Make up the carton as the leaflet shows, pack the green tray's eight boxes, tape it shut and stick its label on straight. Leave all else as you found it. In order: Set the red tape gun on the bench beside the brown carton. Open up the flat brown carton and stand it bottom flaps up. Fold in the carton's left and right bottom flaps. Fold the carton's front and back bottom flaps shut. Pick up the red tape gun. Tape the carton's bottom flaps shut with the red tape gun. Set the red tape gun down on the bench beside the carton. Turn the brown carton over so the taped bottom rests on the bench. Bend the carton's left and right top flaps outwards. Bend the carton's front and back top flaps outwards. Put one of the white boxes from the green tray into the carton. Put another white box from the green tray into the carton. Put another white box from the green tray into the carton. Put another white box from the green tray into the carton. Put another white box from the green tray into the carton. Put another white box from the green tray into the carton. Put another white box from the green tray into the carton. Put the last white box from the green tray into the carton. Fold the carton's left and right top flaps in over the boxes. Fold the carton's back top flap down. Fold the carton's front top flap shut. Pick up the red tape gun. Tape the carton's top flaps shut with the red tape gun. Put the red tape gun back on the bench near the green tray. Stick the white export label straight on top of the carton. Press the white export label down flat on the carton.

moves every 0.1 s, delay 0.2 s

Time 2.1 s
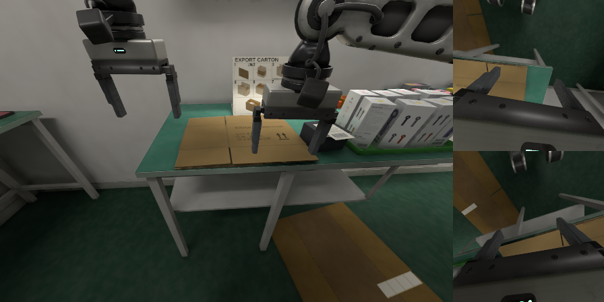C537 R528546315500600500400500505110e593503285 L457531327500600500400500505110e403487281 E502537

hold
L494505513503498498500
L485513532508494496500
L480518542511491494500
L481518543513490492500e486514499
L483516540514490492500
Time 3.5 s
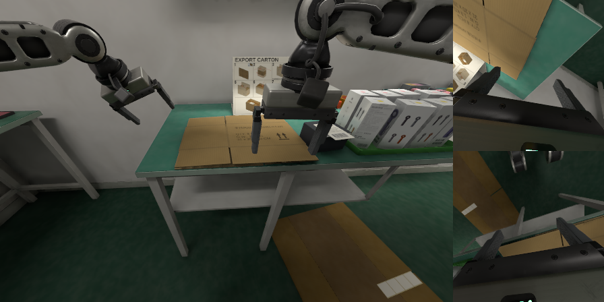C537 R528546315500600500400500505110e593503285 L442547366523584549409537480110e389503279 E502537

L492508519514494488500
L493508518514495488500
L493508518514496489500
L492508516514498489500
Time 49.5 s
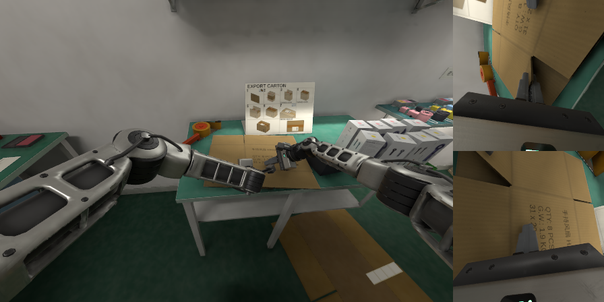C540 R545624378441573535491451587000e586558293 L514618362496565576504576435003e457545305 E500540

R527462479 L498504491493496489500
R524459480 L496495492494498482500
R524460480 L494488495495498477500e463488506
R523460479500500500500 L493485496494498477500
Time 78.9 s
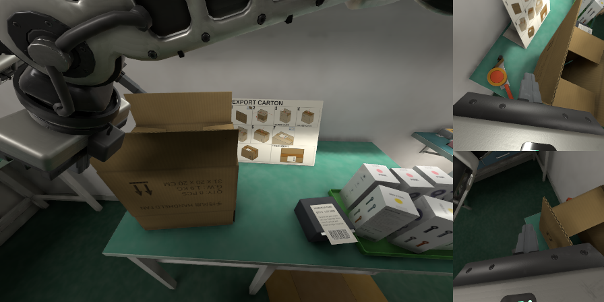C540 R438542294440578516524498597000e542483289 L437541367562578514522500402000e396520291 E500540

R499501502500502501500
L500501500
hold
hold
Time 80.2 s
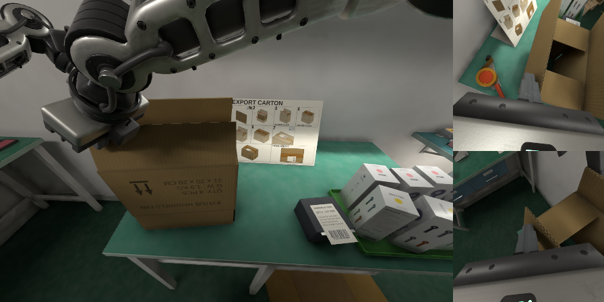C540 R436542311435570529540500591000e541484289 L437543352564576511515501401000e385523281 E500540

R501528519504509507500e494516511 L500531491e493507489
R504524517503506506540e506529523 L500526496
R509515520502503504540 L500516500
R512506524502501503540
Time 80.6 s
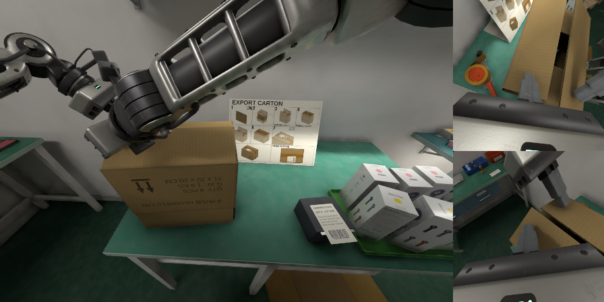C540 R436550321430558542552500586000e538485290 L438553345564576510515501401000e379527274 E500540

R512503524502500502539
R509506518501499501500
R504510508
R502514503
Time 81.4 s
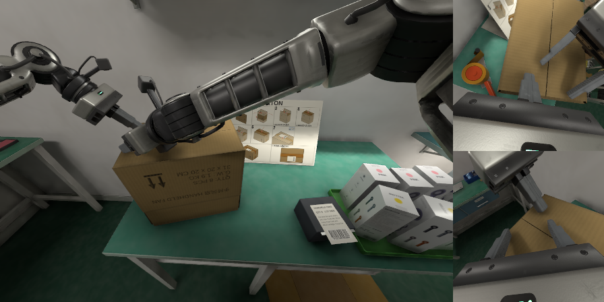C540 R441555331427552544552500585076e547497299 L438555345564576510515500401000e379528273 E500540

hold
hold
R500511498
hold
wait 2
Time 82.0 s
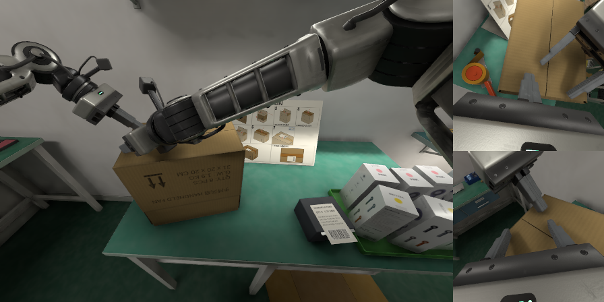C540 R441555331427551545552500585076e547499300 L438555345564577510515500401000e379528274 E500540

L499501502
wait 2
L499501501
hold
L497498501
L487484501
L478470500499498500540
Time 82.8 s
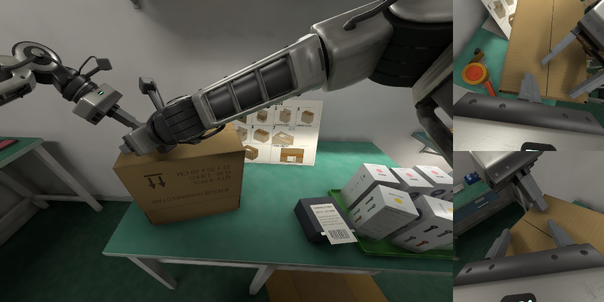C540 R441555331427551545552500585076e547499300 L437555345564577509515500401000e379528274 E500540

L483476500496493498540
L492489501492488496538
L495496503490485495500
L495498503490485494500
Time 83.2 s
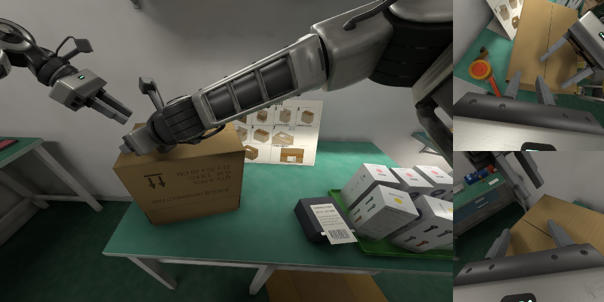C540 R441555331427551545552500585076e547499300 L431546345564576511519497402040e378525273 E500540

L496498503489485494500
L496499503489485495500
L496499504490485495500
L496500504489486495500
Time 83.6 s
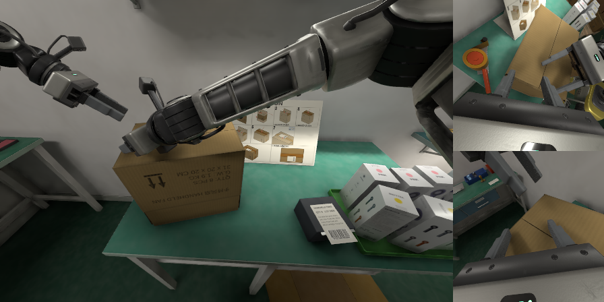C540 R441555331427551545552500585076e547499300 L429544346567573514540480411054e377526271 E500540

L496501504489486495500
L497501505489486495500
L496502505489486494500
L496503505489486494500
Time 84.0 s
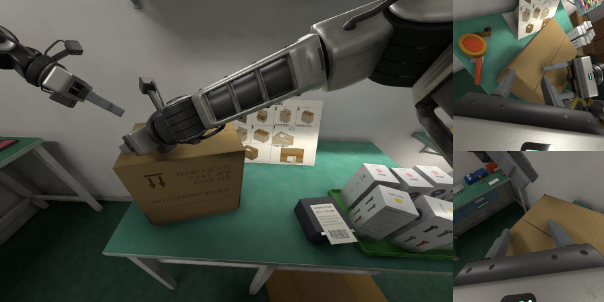C540 R441555331427551545552500585076e547499300 L428544347569570517557463427054e376526270 E500540

L495504506489486495500
L495505507489486495500
L496505507488486495500
L496506506488486495500
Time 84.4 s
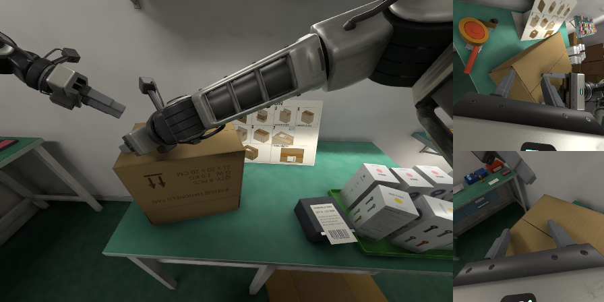C540 R441555331427551545552500585076e547499300 L426545349571568521567446448054e376526269 E500540

L496507507489486495500e499499497
L495508508489486494500e500497500
L494508509488486494500e501498502
L495509509488486495500e501501503
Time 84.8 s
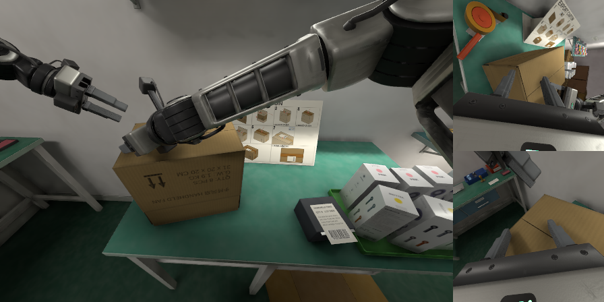C540 R441555331427551545552500585076e547499300 L424547352571566524571434474054e376526269 E500540

L496510509489486495500
L495511509489486495500
L494511510488486495500
L495512510488487495500
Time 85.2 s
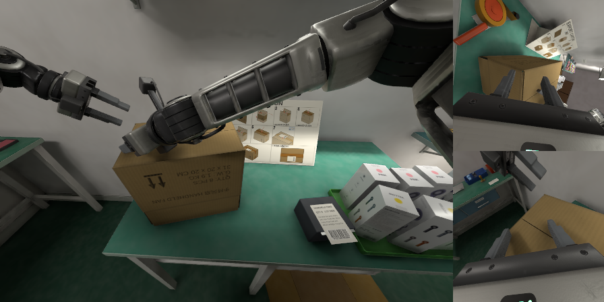C540 R441555331427551545552500585076e547499300 L423551355571565528567426502054e376526269 E500540

L496513511489487494500
L496512510490487495500
L496508506493492497500
hold
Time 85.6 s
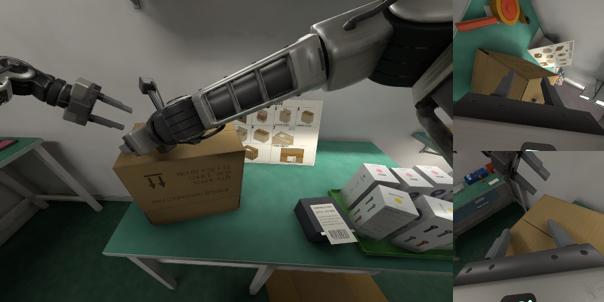C540 R441555331427551545552500585076e547499300 L421556359570564531558423529054e377527271 E500540

hold
hold
L498507506495494498500
L496513510490488496500
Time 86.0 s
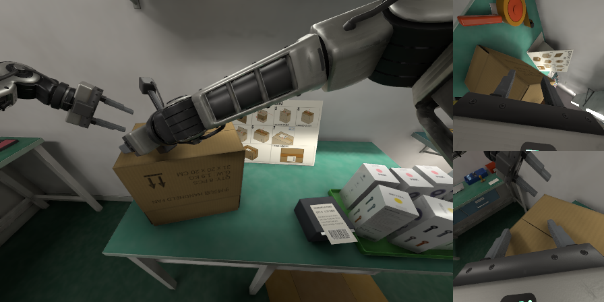C540 R441555331427551545552500585076e547499300 L420558361569564532553424537054e377528272 E500540

L495516512488486495500
L495516511488486494500
L495517511489486494500
L495517511489486495500
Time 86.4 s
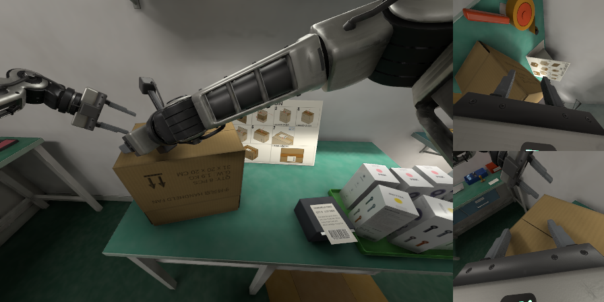C540 R441555331427551545552500585076e547499300 L418563365568565534541428556054e379528274 E500540

L495517511489485495500
L496518511489485495500
L496519511489486495500
L496519511489486495500
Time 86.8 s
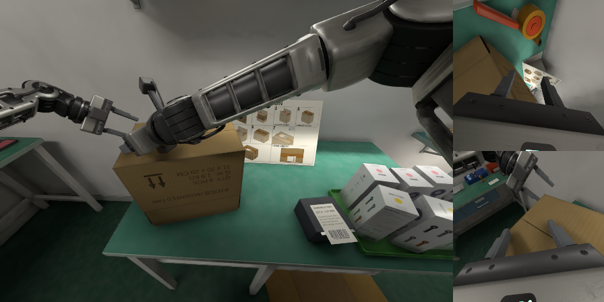C540 R441555331427551545552500585076e547499300 L416570369565566538520437575054e380530276 E500540

L497520511489485495500
L498520510489485495500
L498520509490486495500
L499521509490486495500
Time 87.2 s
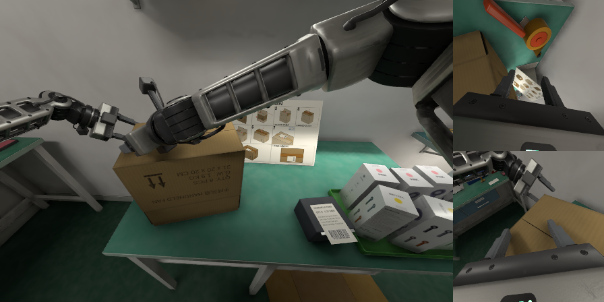C540 R441555331427551545552500585076e547499300 L415578374561568541497450587054e383532279 E500540

L500522508490485495500
L501522508490484495500
L501523507490485495500
L502523507490485495500
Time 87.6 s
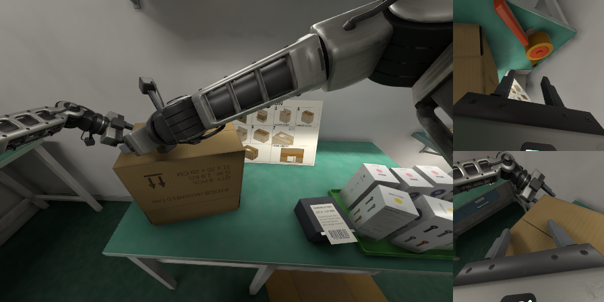C540 R441555331427551545552500585076e547499300 L415587377557570543474465590054e385535282 E500540

L503524506491484495500
L504525505491484495500
L506526504491485495500
L506526504491485495500
